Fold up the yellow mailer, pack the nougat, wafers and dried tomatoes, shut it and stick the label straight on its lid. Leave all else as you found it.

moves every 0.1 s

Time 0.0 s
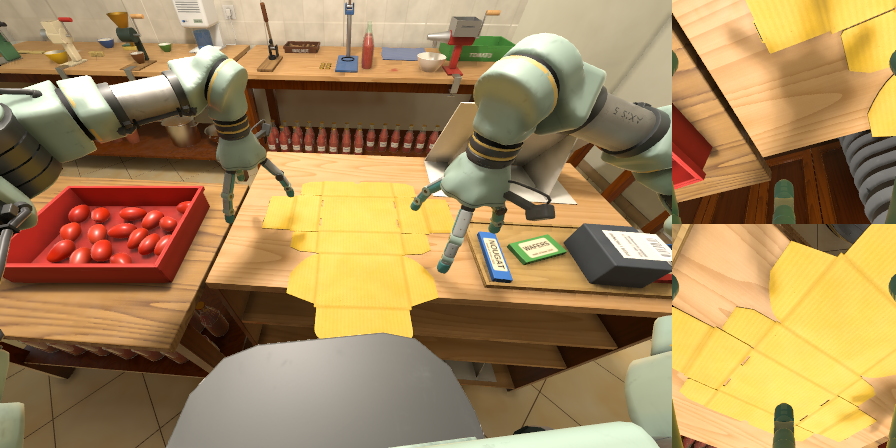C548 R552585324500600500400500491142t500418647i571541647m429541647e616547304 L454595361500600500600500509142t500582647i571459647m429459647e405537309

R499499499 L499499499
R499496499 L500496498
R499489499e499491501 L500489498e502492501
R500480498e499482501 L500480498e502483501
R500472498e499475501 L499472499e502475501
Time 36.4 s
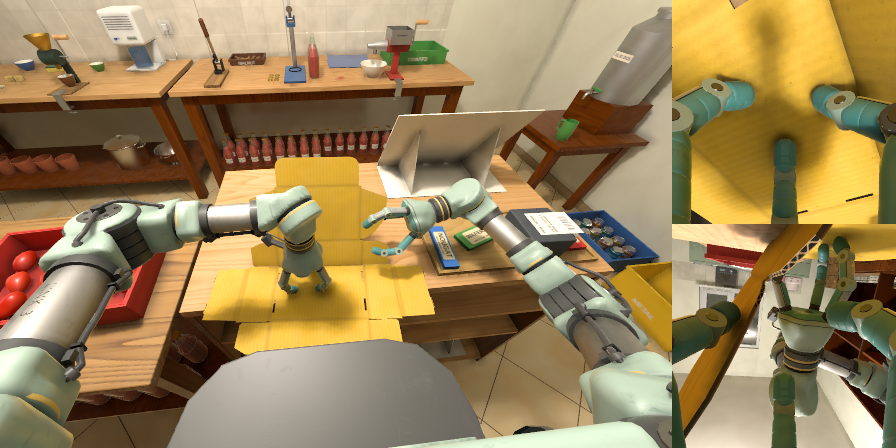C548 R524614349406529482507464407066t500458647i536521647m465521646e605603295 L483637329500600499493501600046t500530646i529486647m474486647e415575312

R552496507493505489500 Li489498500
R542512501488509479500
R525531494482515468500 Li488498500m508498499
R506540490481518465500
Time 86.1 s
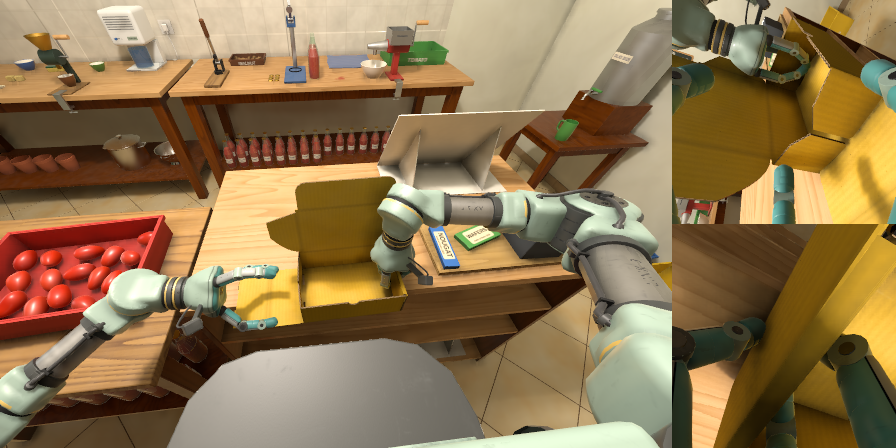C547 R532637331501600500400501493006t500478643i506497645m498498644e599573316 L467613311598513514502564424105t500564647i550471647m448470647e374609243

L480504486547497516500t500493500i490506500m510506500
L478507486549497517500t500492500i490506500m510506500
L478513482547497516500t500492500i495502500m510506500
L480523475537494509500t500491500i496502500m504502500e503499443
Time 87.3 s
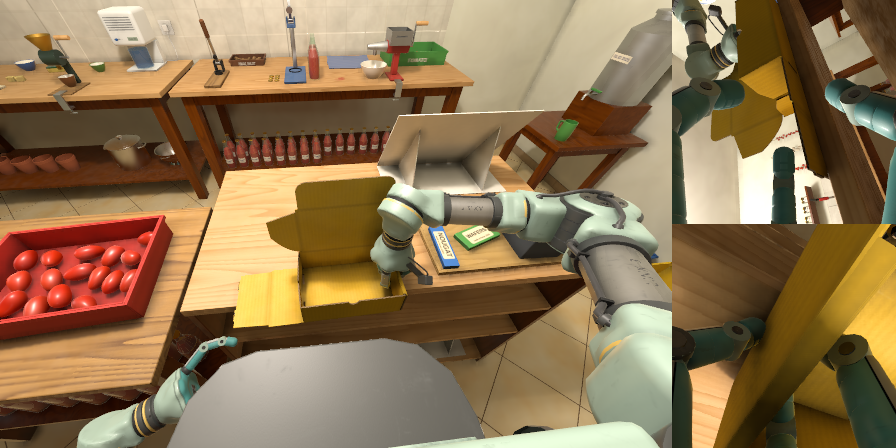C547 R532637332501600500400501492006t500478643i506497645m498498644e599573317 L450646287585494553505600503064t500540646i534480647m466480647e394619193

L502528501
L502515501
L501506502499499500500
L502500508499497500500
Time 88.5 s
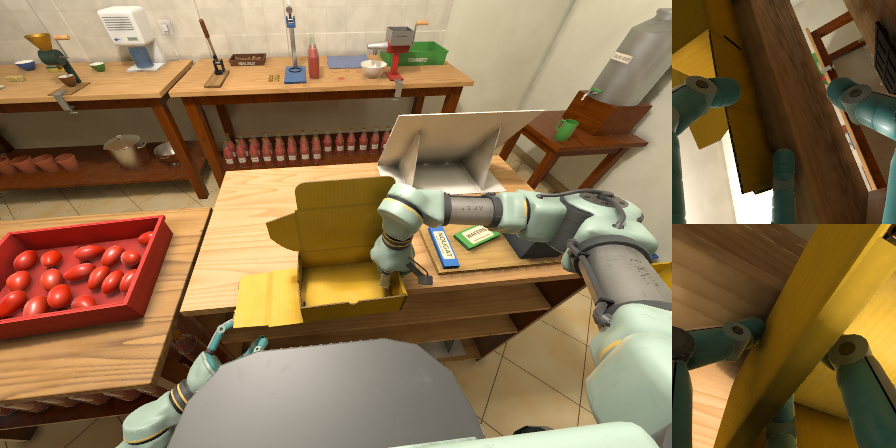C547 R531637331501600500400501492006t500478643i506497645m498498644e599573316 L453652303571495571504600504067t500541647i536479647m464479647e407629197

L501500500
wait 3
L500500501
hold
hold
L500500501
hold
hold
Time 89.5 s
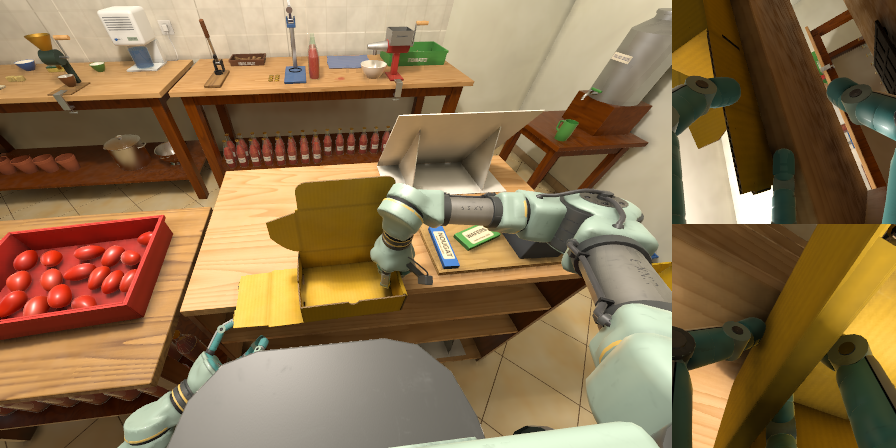C547 R531637331501600500400501492006t500478643i506497645m498498644e599573316 L453653303570495571504600504067t500541647i536479647m464479647e408630197

hold
L501490500500501500500
L501479500500502500500
L502466499499505501500
L503457499499510502500
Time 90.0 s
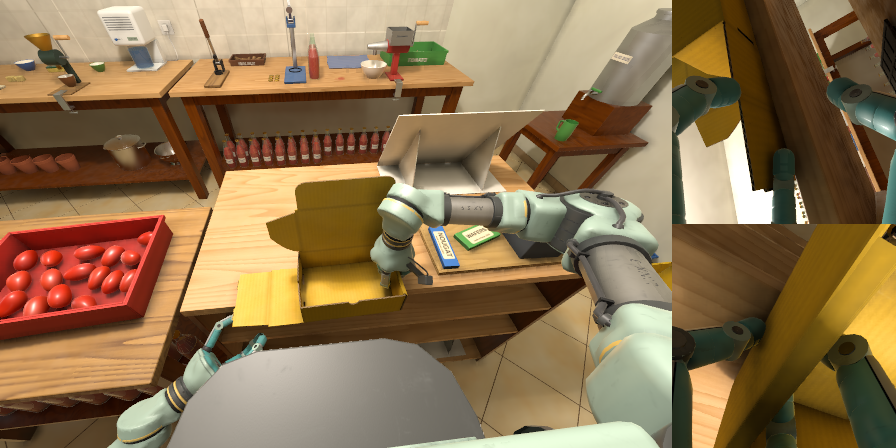C547 R531637331501600500400501492006t500478643i506497645m498498644e599573316 L453646303572495569504600504067t500541647i536479647m464479647e404627197

L507450500498522503500
L511447502497532505500e433467556
L516449504496539509500e438466576
R500509501 L521454507495540513500m500499499e460477584
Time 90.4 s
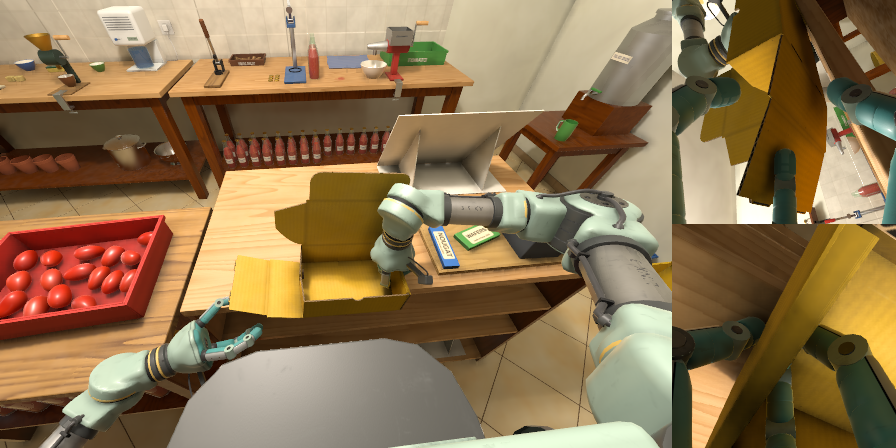C547 R532637332501600500400501492007t500477643i506496644m497497644e600573316 L458628302592502540498600500067t500541647i536479647m464480647e382616213

Ri463486466 L524461514496536517500e482488589
L524469524497529519500m500498500e498495590
L514481535498516517500e503491577
L504492543499505512500
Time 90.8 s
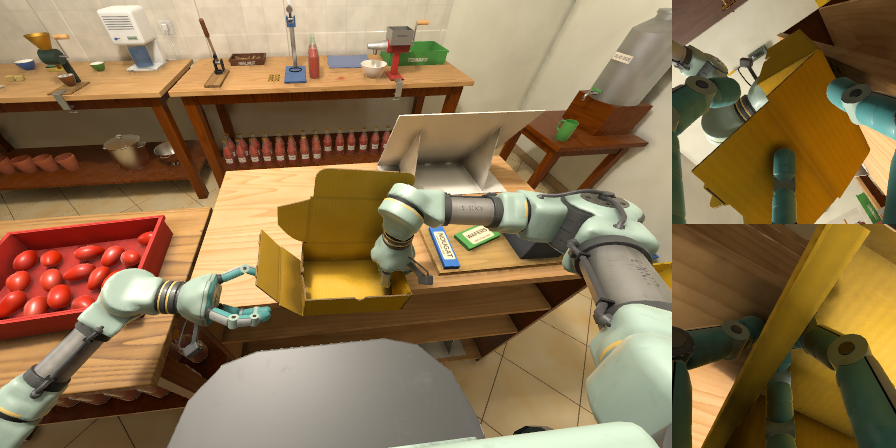C547 R532637331500600500400500492007t500477643i506496644m497497644e600573316 L465617309597524503476597500066t500541647i536479647m466480646e378612245

L505497541500497505500m499497501
L513497534500494499500m498498501
L521495521501492495500m498498501
L521495511501493493500
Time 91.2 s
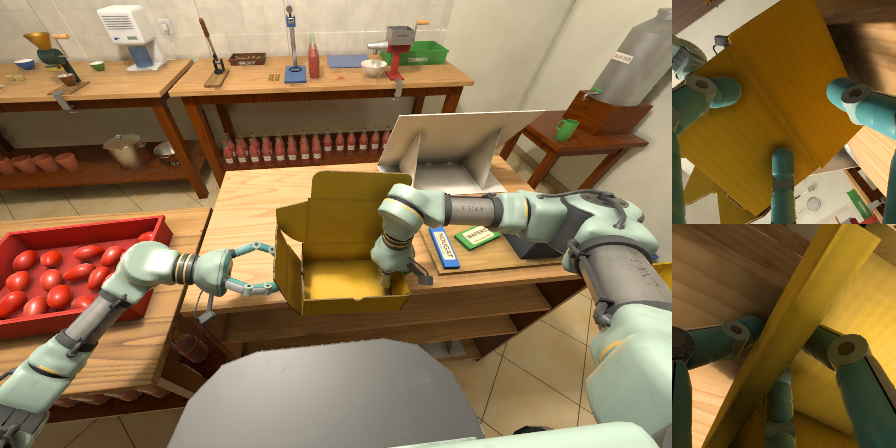C547 R532637331501600500400501492007t500477643i506496644m497496644e600573315 L469616321596526508474597498066t500541647i536479647m465479647e382614255

L515496503501495495500m498498500
Lm498499500
L502499500m500501500
hold
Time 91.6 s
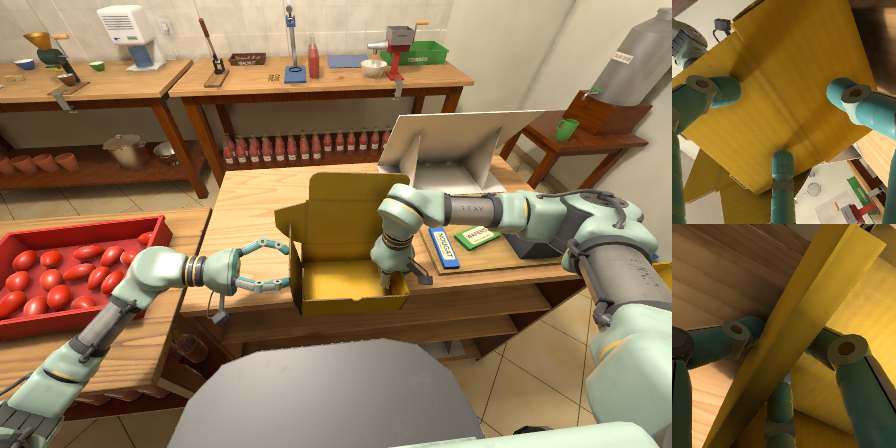C547 R532637331501600500400501492007t500477643i506496644m497497644e599573316 L472616322597521512479598498068t500541647i536480647m463478647e385617254

Li499500500
hold
hold
L502499499i500499500
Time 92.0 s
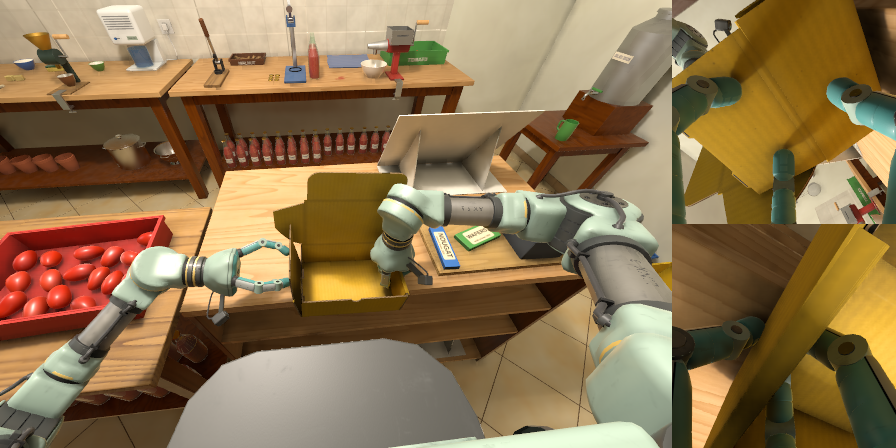C547 R532638331501600500400501492007t500477643i506496644m497497644e599573316 L472616322597521512479598498066t500541647i536480647m464479647e385617254

L503499499
hold
hold
hold
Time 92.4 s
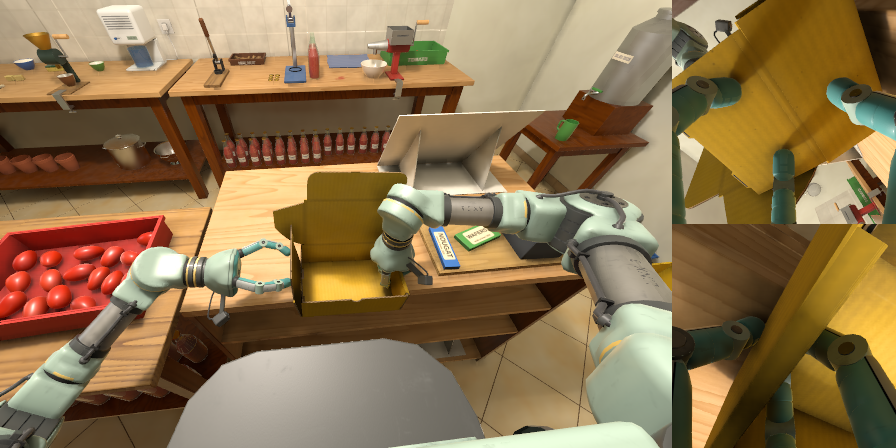C548 R532638331501600500400501492007t500477643i506496644m497497644e599573315 L473616322597521512479598498067t500541647i536480647m464479647e385617253

R501509498500500499500 L503497502
R501509498500500498500 L505496504500500501500
R500510498500499495500 L511495506499500508500
R500510498500499494500 L517495506498501517500
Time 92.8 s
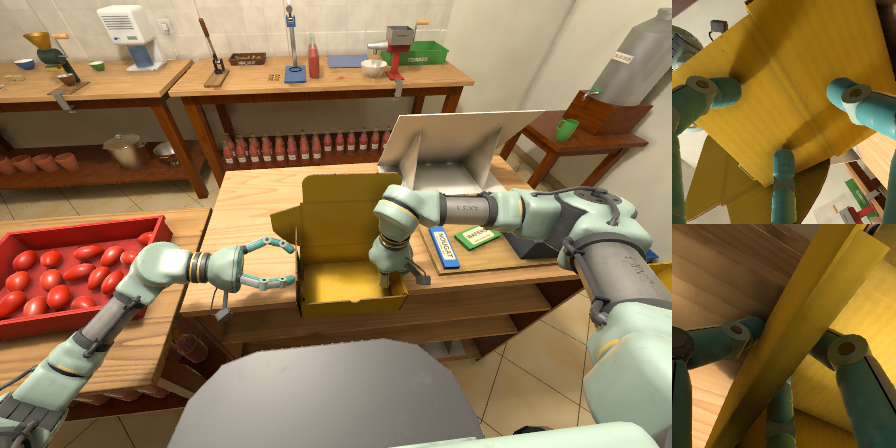C547 R531638331505600501400505492007t500478643i506496644m497497644e598572317 L475615324596527512474596497067t500541647i536480647m464479647e385616256

R501510498500500494500 L522495505496501526500
R502510498500500496500 L524498504496500532500
R502510498500500498500 L523502503496499535500
R502510498500500499500 L520506502496499535500
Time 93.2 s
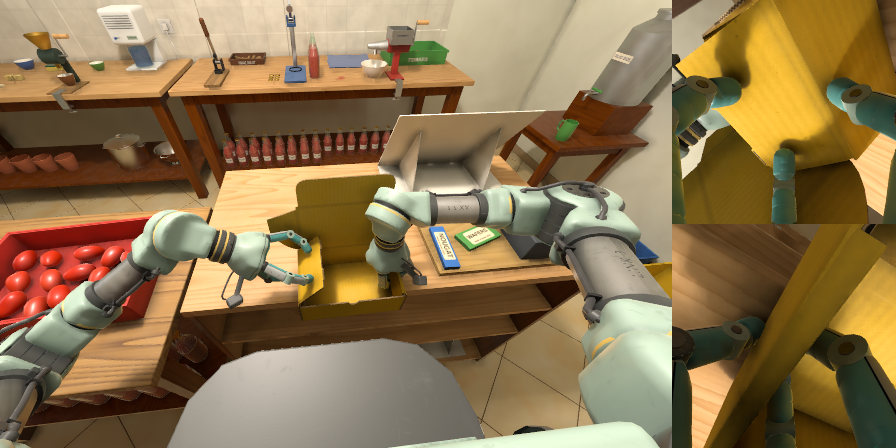C548 R532638331510599502401510492007t500477643i506496644m497497644e595571319 L483616325578562509438578493066t500541647i536480646m465480647e386604274

L515507502496499530500i500499500
L511507501497500523500
L506505501498500514500
L504503500
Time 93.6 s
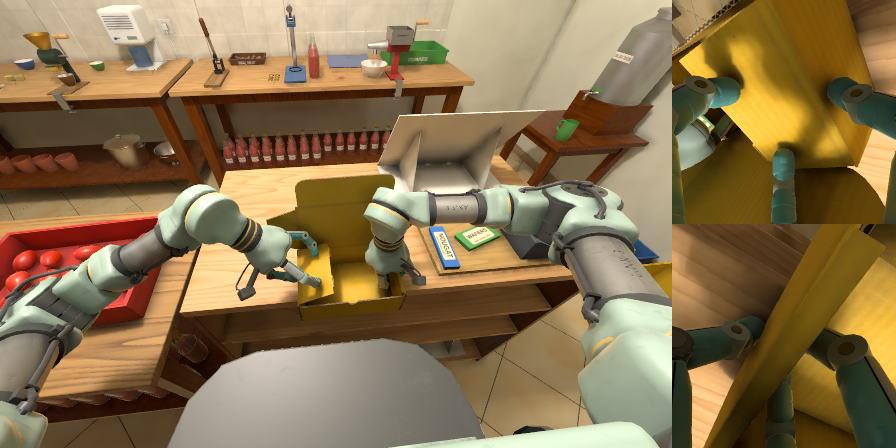C548 R531638331511599502401511492007t500477643i506496644m497497644e594571319 L485618325559581507420559491067t500542647i536479646m465479647e392594290

Lt500499500
hold
hold
R502509498499500501500 L503504500499500506500m499500499
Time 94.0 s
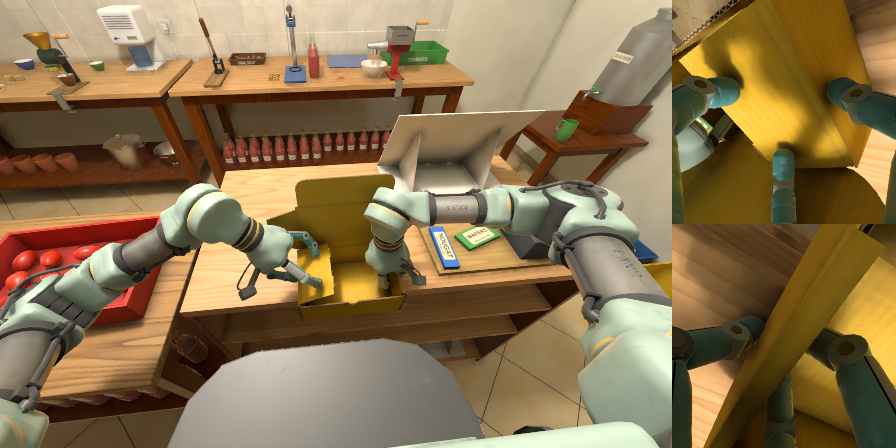C548 R531638331511599502401511492007t500477643i506496644m497497644e594571319 L485618325558581507419558490067t500542647i536479646m465479647e392594291

R503509498499500502500 L505509500498500512500i499500500
R503509498499500504500 L509516500497500521500t500499500
R503508498499500505500 L510522499496500527500
R503508498499500506500 L510526500496499529500i499501500m500501501
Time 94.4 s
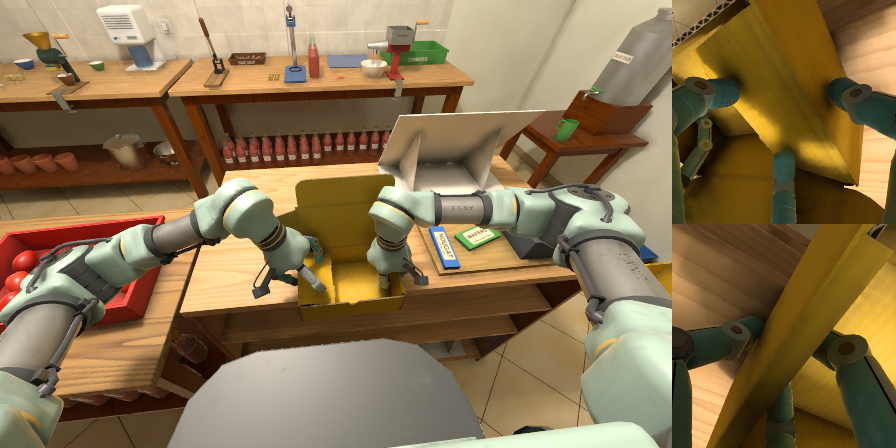C548 R531638331506600501401507492006t500478643i506496644m497497644e596571318 L487625325534594504407534489067t500542647i536479646m464479646e400587300

R503508498499500506500 L508529500497499527500
R503508498499500505500 L505526500498500519500
R502508498499500504500 L503521499498500511500
L501512499499500504500t500498500i500501500m501502500
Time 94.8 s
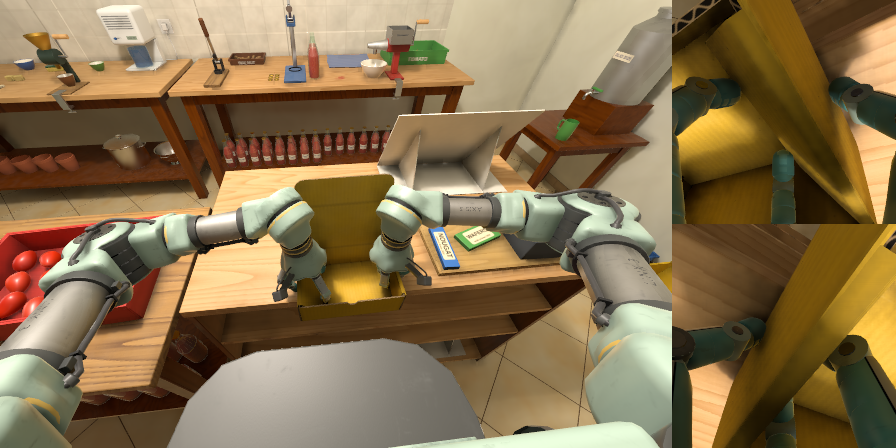C548 R531638331501600501400501492005t500478643i506497645m497497644e599573315 L487634325512599502402513487068t500542647i535479646m464478647e412583308

hold
Lt500497500
hold
Lm501503500
Lt500498499i497502500m504504500
L500501499499500501500t500499500i496503500m504503500
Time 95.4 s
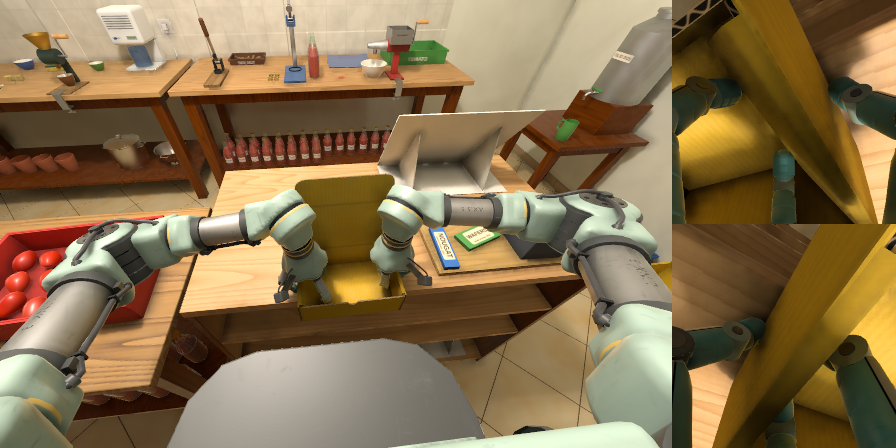C548 R531638331501600501400501492005t500478643i506497645m497497644e599573315 L487635325512599502402512488067t500542647i535480646m464479647e412583308

L500501499499500503500m505503500
L499501500i496502500m505503500
L499500500500500502500i496502500m505503500
L498500500500500502500i496503500m505504499
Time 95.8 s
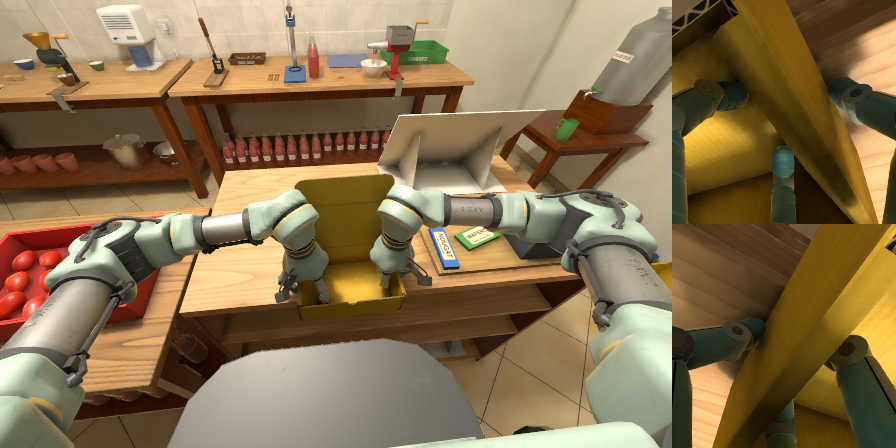C548 R531637331500600501400501492005t500478643i506497645m497497644e599573315 L487635325509600501401509488061t500542647i531482647m468481647e413582309

L498500499500500502500i496503500m505504499
L498500499500500502500i496503500m505504500
L498501499i496503500
L498500499500500502500i496503500m504504500
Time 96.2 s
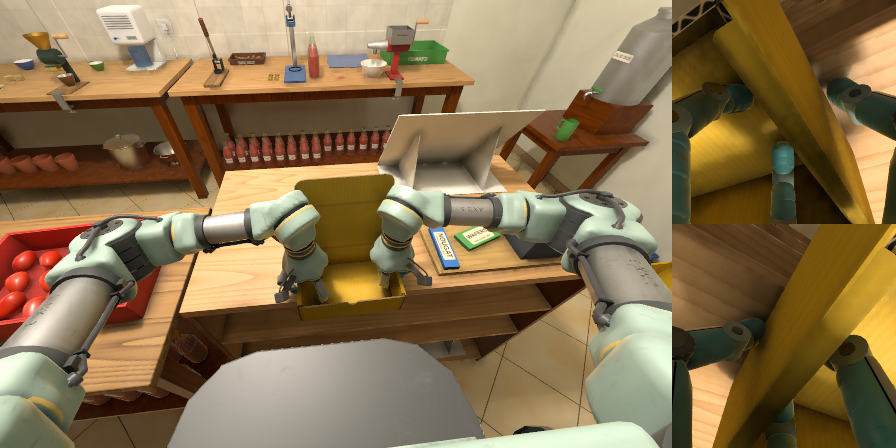C548 R531637331500600501400501492005t500478643i506497645m497497644e599573315 L486635325507600501401507488054t500541647i527484647m472483647e414582310

L498500500t500501500i496503500m505504500
L498500500500500502500i495503500m506504500
L498500500499500502500i495503499m506504499
L498500500i495504500m506505499
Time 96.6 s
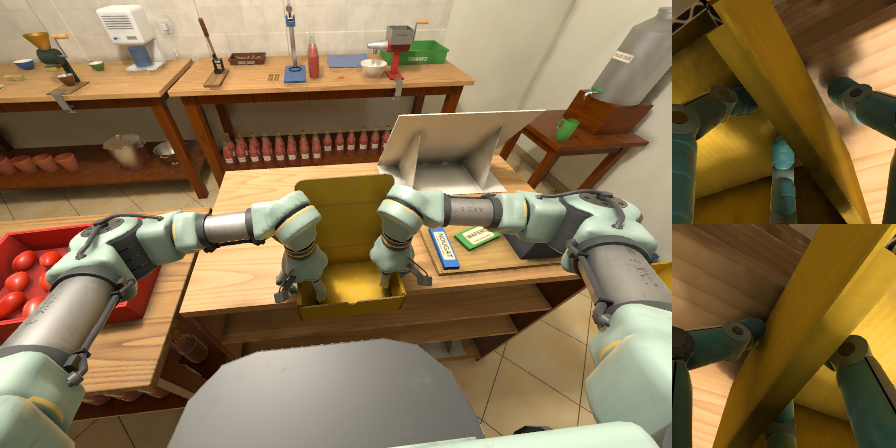C548 R531637331500600501400501492005t500478643i506497645m497497644e599573315 L485636325505600501401505488048t500542647i523486647m477485648e414581310

L498499500500500502500i495504500m506505499
L498499500500500502500i496503500m506504499
L498499501i495504499m505504499
L498499501500500502500i494504499m505504499
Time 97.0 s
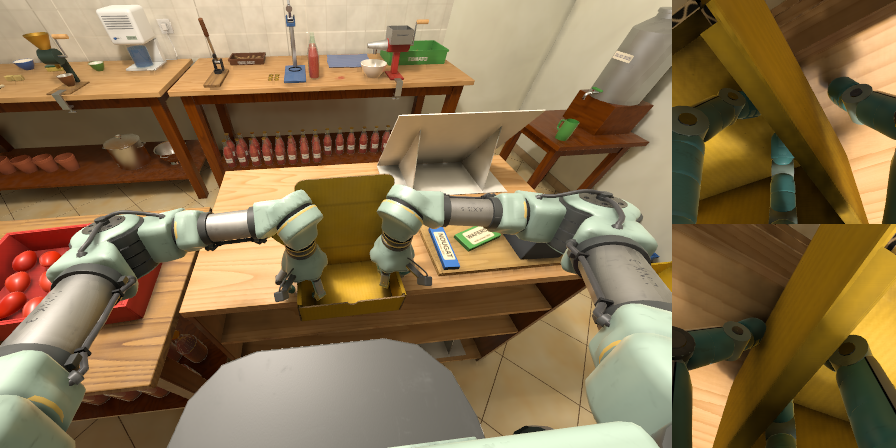C548 R531638331500600501400501492005t500478643i506497645m497497644e599573315 L485636325503600501401503488041t500542647i519488647m482488647e415580310

L497500501m505504499
L497500500500500502500i494505499m505505499
L496500500i494505499m505505499
L497500500i494506499m505506499
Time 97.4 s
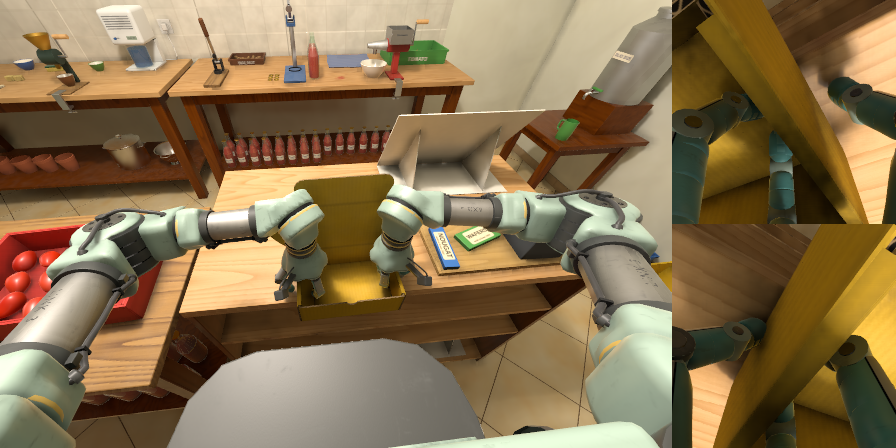C548 R531638331500600501400500492005t500479643i506497645m497498644e599573315 L484635325501600501401501488039t500542647i516488648m484488648e415579311

L497501500499499501500i493507499m506506499
Li493507498m506507499
Li492508498m507507498
L497501499i491508498m508508498
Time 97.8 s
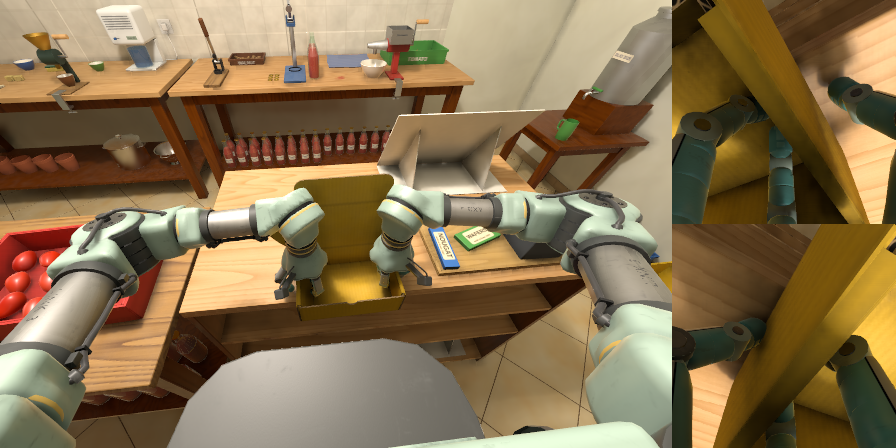C548 R531638331500600501400500492005t500479643i506497645m497498644e599573315 L484635326501600500401501488034t500542647i513490649m487489649e415579311

Lm508508498
Li492508497m508508498
Lt500491498i486512491m513511492
Lt500478494i472520478m527520479
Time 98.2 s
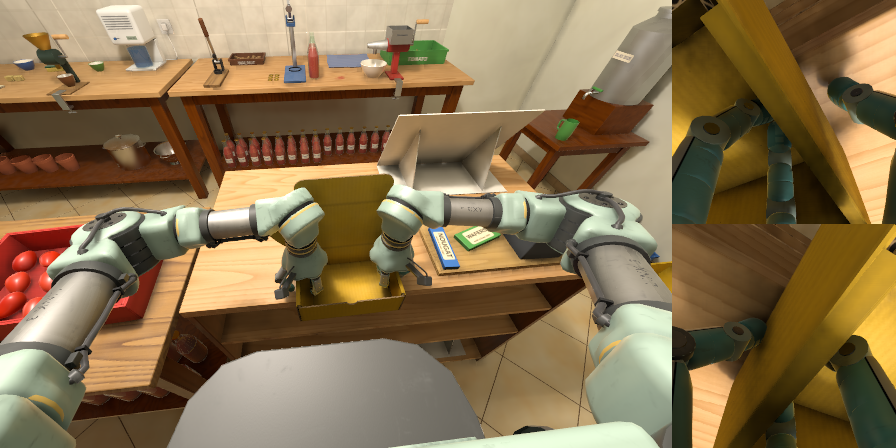C548 R531637331500600501400500492005t500479643i506497645m497498644e599573315 L484635326501600500401501488028t500540647i508491649m491490649e415579311

Lt500467487i462526462m537526463
Lt500471487i462526460m537526461
Li462523461m537522462
Ri463485465 Lt500479491i462514465m537514466
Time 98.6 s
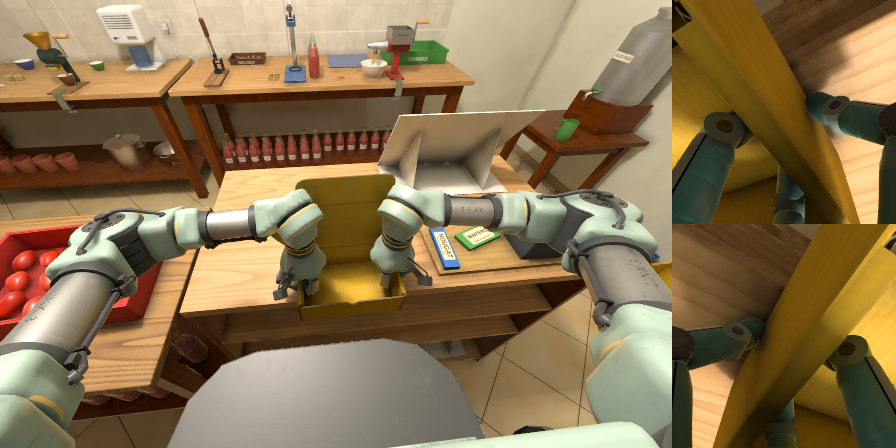C548 R531637331501600501400501492005t500479643i506497645m497498644e599573315 L484636325501600500401501487009t500524642i504505644m495504644e415579311

Lt500479490
Li462515464m538514465
Lt500477489i461515462m539515463
R501508498
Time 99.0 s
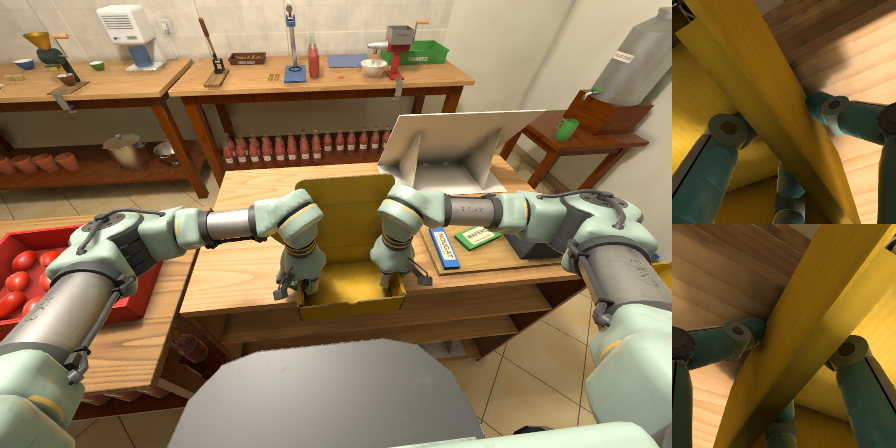C548 R531637331500600501400501492005t500479643i506497645m497498644e599573315 L484636325500600500401500487009t500524643i504505646m495505646e415579311

R501506498
R501504499 L501498501
R498501504 L498498506
R494498512 L494498514
R488498523 L487499524
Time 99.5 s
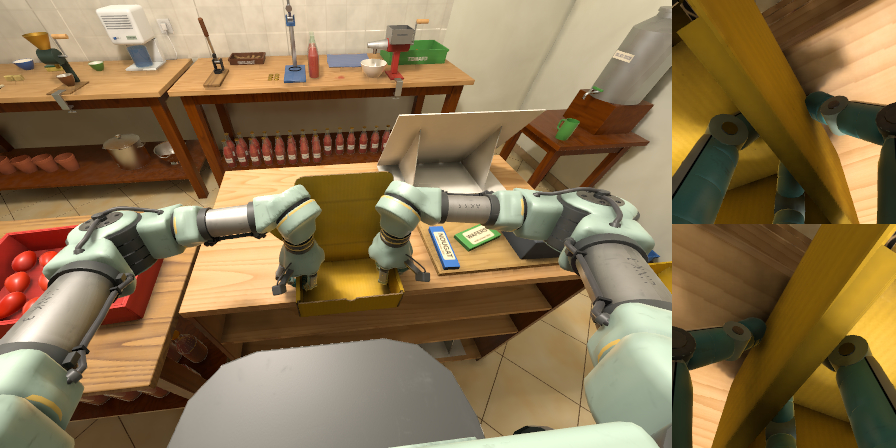C548 R530637334500600500400500492005t500478643i506497645m497498645e598572315 L482636329500600500401500487009t500524643i504505646m495505646e414578311

R482499532 L482499533500501500500t500477488m540515462
R479499536 L479498537
R479499537500501500500 L479498538
R480499537 L479499538501501500500
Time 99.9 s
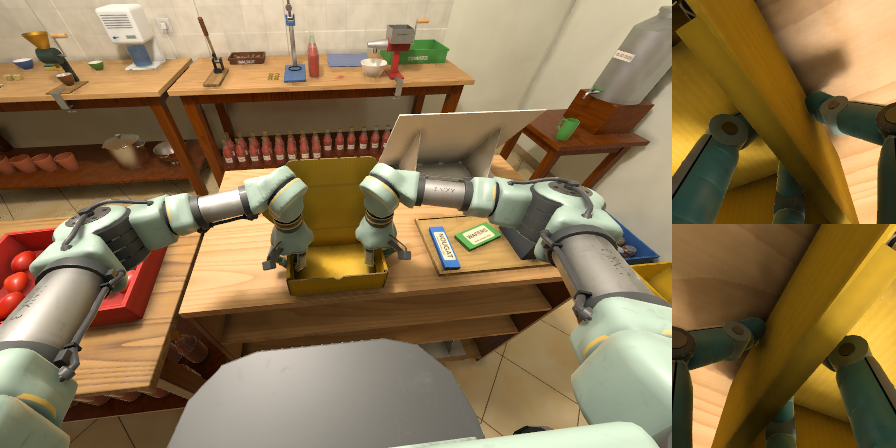C548 R523637347500600499400500493005t500478643i506497645m497498645e589572320 L475635342501600500401501488009t500524643i504505646m495505646e412576310

R480499538 L480499539m540515461
R480499538 L480498539
R480499537501501500500 L480498539
R481499535 L481499537500501501500
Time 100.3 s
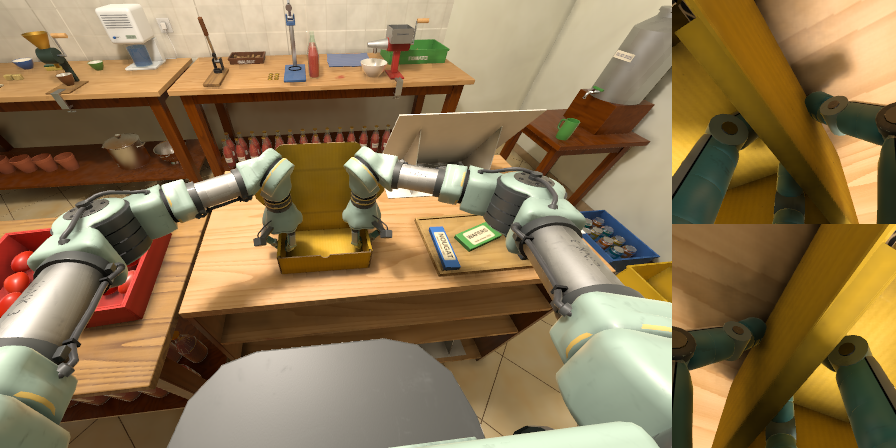C548 R516637361500600499400500494005t500478643i506497645m497498645e577570324 L468635357501600500401501489009t500524643i504505646m495505646e413573311

R483499532 L482499533
R487499525 L487498525
R491499516 L491498517
R496499507 L496499508
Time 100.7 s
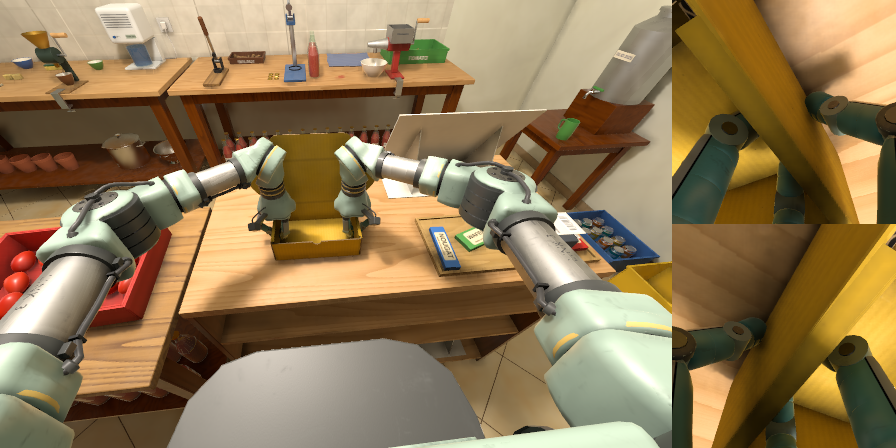C548 R511637370500600500400500494005t500478643i506497645m497498645e567569326 L463635366501600499401500490009t500524643i504505646m495505646e417571313

R499499502
hold
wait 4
R499499499 L499498498
hold
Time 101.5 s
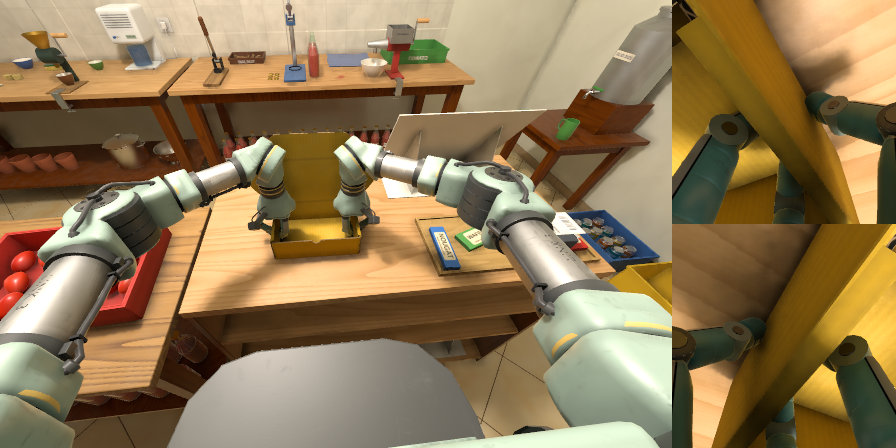C548 R511637371500600500400500494005t500478643i506497645m497498645e566569326 L463636367500600500400500490009t500524643i504505646m495505646e417571313

L499498498
R500499498
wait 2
R500502498t500521489i465486468m533485468 Lt500479490i462514465m538514465
R500506498t500515494i470489477m528488477 Lt500485494i468511474m533511474
R500509498t500509497i477493485m521492485 Lt500491497i474508482m526508482
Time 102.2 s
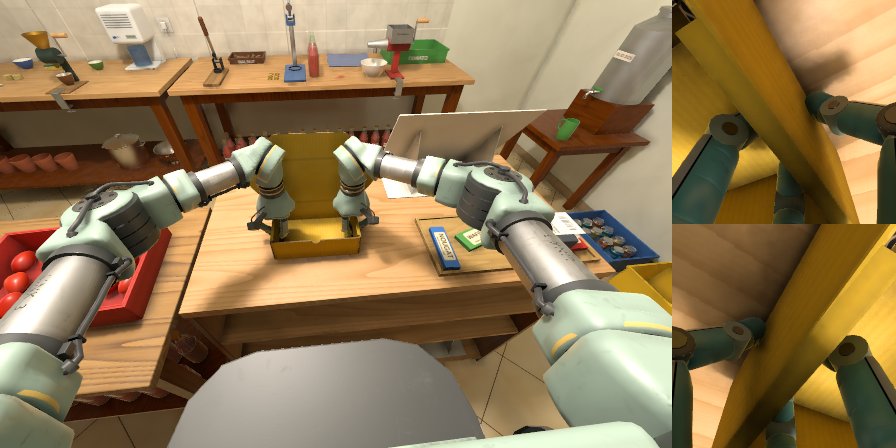C548 R511637371500600500400500494005t500478643i506497645m497498645e565570327 L463635367500600500401500490009t500524644i504505646m495505646e417571313

R501511498t500503499i483496491m515495491 L500499499501501500500t500496499i480504489m520504489
R501512498t500501500i486498493m512497494 L500500500503504500500t500498500i483502492m517502492
Rt500499501i489500496m510499496 L499501501507507501500t500499500i486501493m515501493
Rt500499501i491501497m508500497 L499502503512512502500t500499500i487501494m514501494
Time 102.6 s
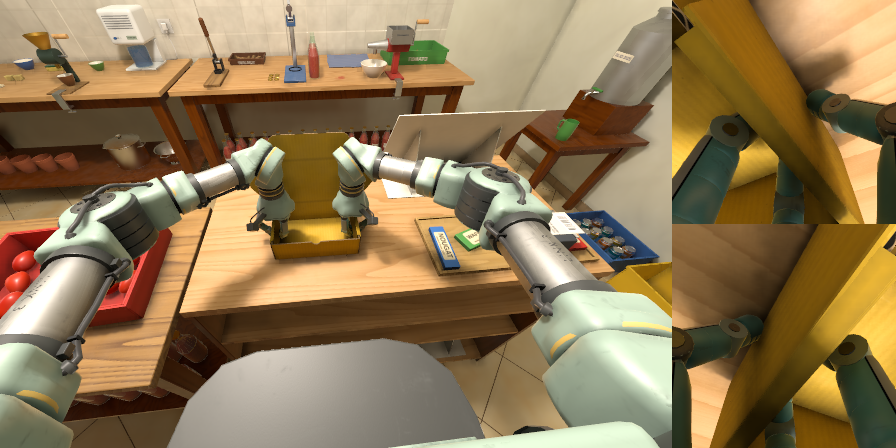C548 R510638372500600501400500494008t500475644i506496645m496497645e565570327 L463636368500600504400500494010t500526645i505503648m494503648e416571313

Rt500499501i492502498m507501498 L499503505516515502500t500500501i489501495m513501495
Rt500499501i493503499m506502499 L499503505518517503500t500501500i489500495m512501495
Rt500499500 L498503504519517504500t500501500i490501495m511501495
Rt500499500i494504500m505503500 L498502503520517505500t500501500i490501495m510500495
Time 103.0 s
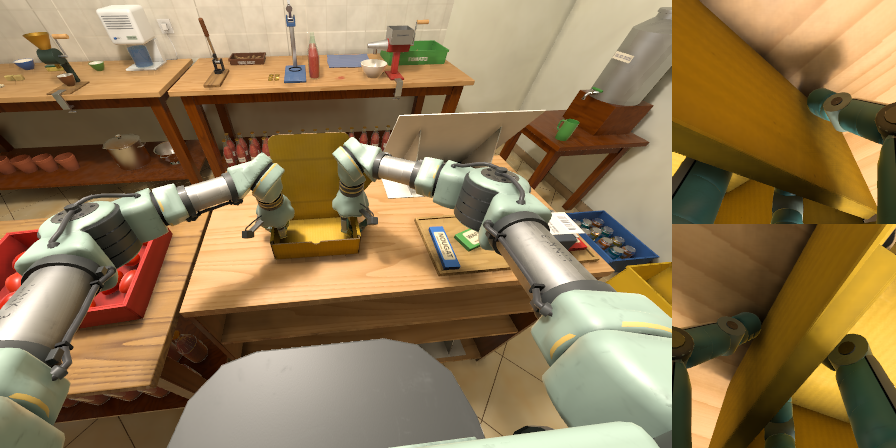C548 R510638372500600501400500494010t500473646i506496645m496497645e565570328 L462637370500597526401496515010t500527645i506502648m494502649e409573310

Rt500499500 L498502503520515505500i494499496m506499496
Rt500499500i495504500m504503500 L499502503517513504500t500501501m506499496
Rt500499500 L499502502513509504500
Rt500503501i499507502m501505502 L500501501507505502500m506500497
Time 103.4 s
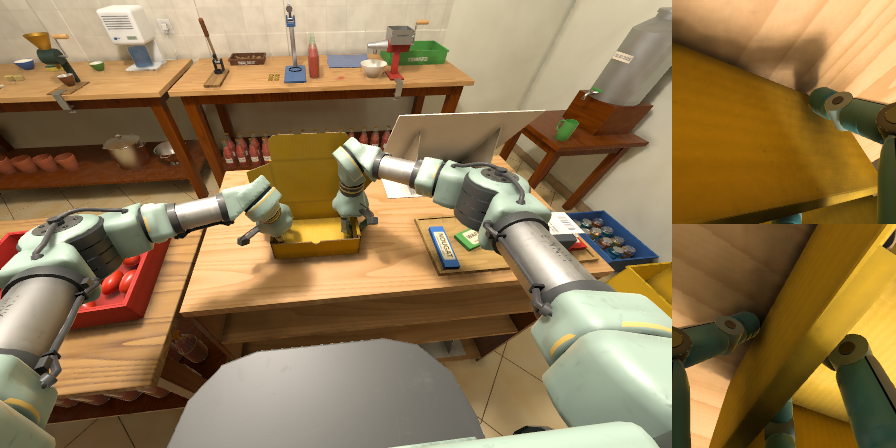C548 R510638372500600501400500494011t500472646i506496645m496497645e565570328 L462637372501589546405486529011t500528646i505499647m494500648e403576306

Rt500503501 L500501501503502501500i495500497
Rt500503501i499507502
Rt500505500i500507502 L499500500i491502498m510502497
Rt500501499i499506501m500504501
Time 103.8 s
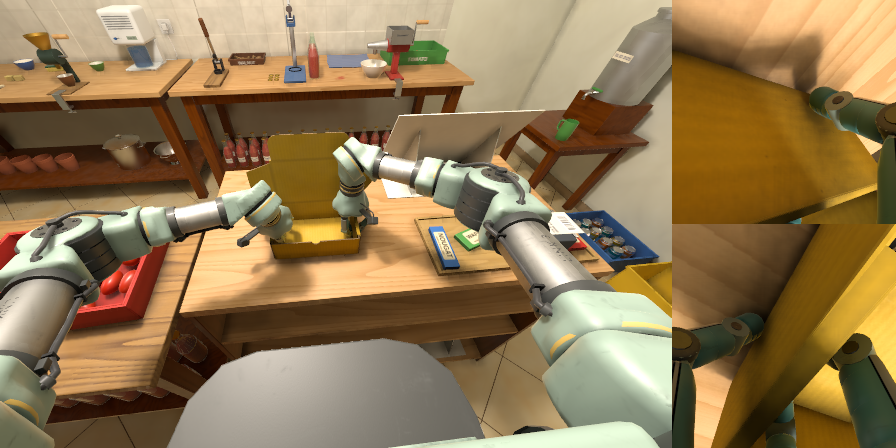C548 R510638372500600501400500494008t500476647i507498645m496498645e565570328 L462637372501587549406484530011t500528646i505500648m494500648e403577306

Rt500502499i496504500m502503500 L499500500501500500500i490503497m511503496
L499502500503502500500t500495498i486505493m516506492
R501510498 L499503499506503499500i485506492m517506491
Ri497504501 L499503498508503499500t500495498i485505491e492504494
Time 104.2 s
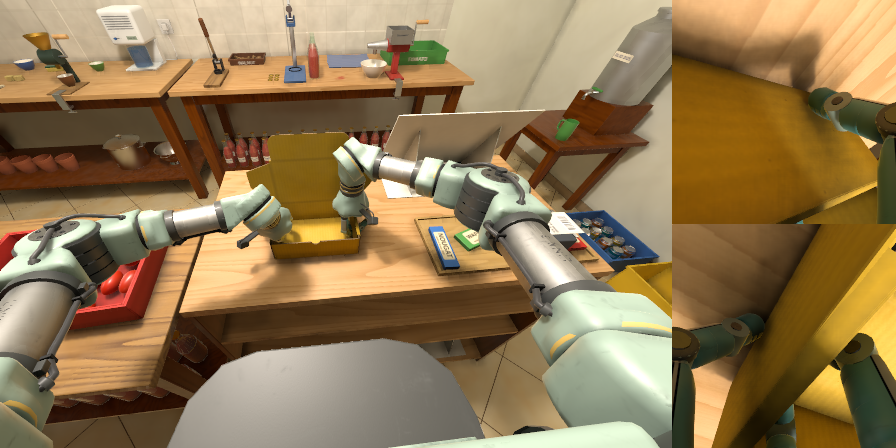C548 R510638372500600501400500494008t500476646i507498644m496498644e565570328 L462637372502585553407482531010t500528646i504501648m494502649e401577305

L499504498508502500500m517504491e494495498
L501506498509502500500e499478506
L501509498509502500500e505463512
L504512497509502499500e516448518
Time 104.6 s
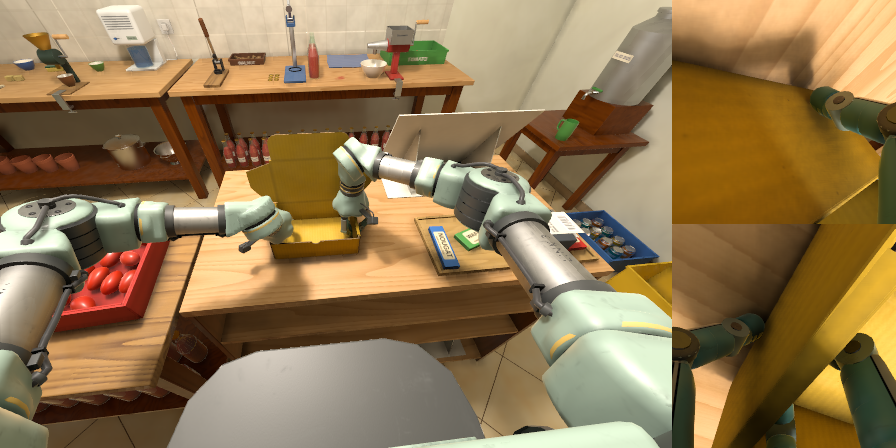C548 R510638372500600501400500494008t500476646i507498644m496498644e565570328 L462637372500580560407478529011t500529646i504503648m494503648e402569308

L500514497507503499500e525442519
L497515497507503499500e522461513
L496514496506503500500
hold
